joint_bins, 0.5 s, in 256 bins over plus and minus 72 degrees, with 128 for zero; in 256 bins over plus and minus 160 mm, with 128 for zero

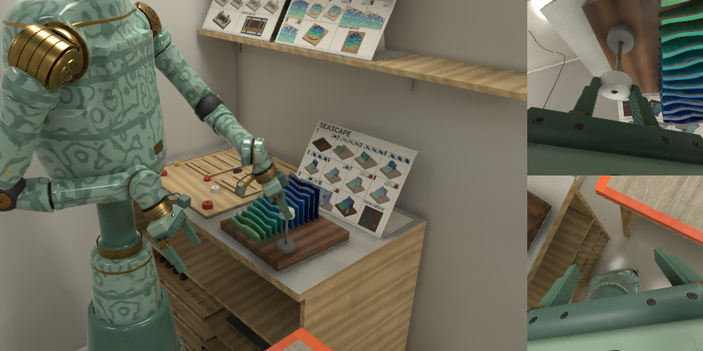R joints -30 7 -25 121 0 -76 50, 249 -142 1034, 49 -1 -87, -1 -100 0, 110. L joints 33 16 -64 83 37 -92 -77, 466 104 1040, 44 12 -89, -27 96 0, 43. Torso joints 640. Base. Camera 578 -1115 1707, -13 90 -41, 99 15 1

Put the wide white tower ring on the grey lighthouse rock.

128 128 128 128 128 128 128 255 128 121 120 102 115 155 123 77 128 128 128 128
